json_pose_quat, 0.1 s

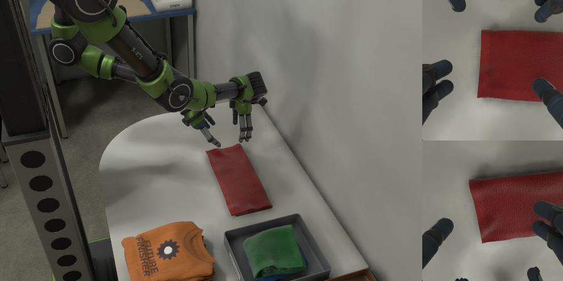R 544 44 120, -5 -1 -100, -3 -100 2, 83, tips 0 -51 146, 12 50 147, -12 50 147. L 446 48 122, 58 5 -82, -4 -100 -9, 83, tips 0 51 146, 12 -49 147, -12 -49 147. Base. Camera 62 -1128 1152, 23 72 -65, 95 -30 0
{"right": {"position": [0.544, 0.044, 0.120], "rotation": [0.008, 0.999, -0.018, -0.026], "gripper": 0.083, "thumb": [0.000, -0.051, 0.146], "index": [0.012, 0.050, 0.147], "middle": [-0.012, 0.050, 0.147]}, "left": {"position": [0.446, 0.048, 0.122], "rotation": [0.038, -0.952, 0.030, -0.301], "gripper": 0.083, "thumb": [0.000, 0.051, 0.146], "index": [0.012, -0.049, 0.147], "middle": [-0.012, -0.049, 0.147]}, "base": [0.000, 0.000, 0.000]}

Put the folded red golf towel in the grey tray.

{"right": {"position": [0.544, 0.045, 0.120], "gripper": 0.084}, "left": {"position": [0.447, 0.050, 0.122], "rotation": [0.037, -0.953, 0.030, -0.300], "gripper": 0.084, "index": [0.012, -0.050, 0.147]}, "base": [0.000, -0.005, 0.000]}
